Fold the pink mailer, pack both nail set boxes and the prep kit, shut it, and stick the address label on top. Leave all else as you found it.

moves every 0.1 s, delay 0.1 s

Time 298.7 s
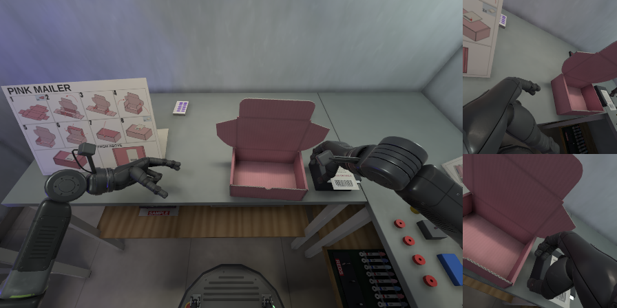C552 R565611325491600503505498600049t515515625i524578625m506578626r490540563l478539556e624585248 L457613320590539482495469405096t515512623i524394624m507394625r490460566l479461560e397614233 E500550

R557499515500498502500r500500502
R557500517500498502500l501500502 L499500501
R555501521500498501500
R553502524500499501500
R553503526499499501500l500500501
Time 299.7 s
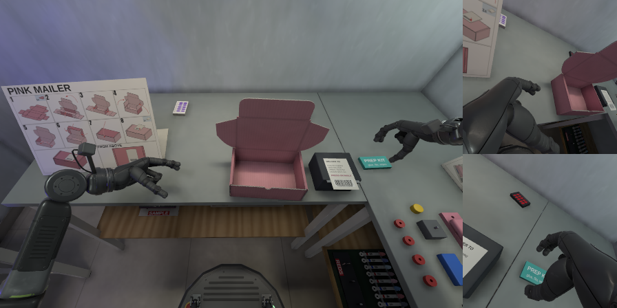C552 R624614346485599500498500600066t515506625i524587625m506587625r490540566l478539559e631572245 L457613320590539482495469405096t515512623i524394624m507394625r490460566l479461560e396614233 E500550

R512521514
R503506504
hold
hold
hold
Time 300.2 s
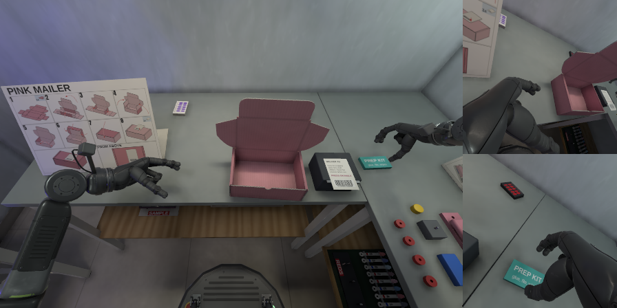C552 R631623352486599500498500600066t515506625i524587625m506587625r490540566l478539559e626579253 L457613320590539482495469405096t515512623i524394624m507394625r490460566l479461560e396614233 E500550

R499499500500499500500
R498499500
R498498501500500500500
hold
R499499500
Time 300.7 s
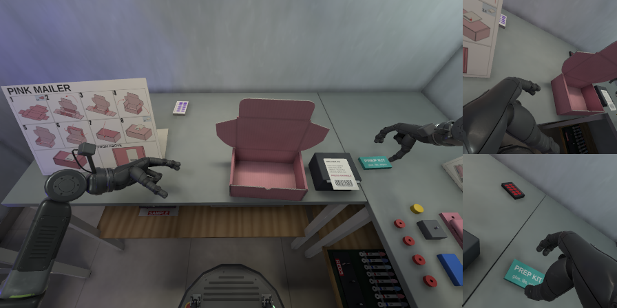C552 R631623352486599500497500600066t515506625i524587625m506587625r490540566l478539559e626579253 L457613320590539482495469405096t515512623i524394624m507394625r490460566l479461560e396614233 E500550

hold
R499499500
hold
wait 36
R499516501500499500500
R499532501
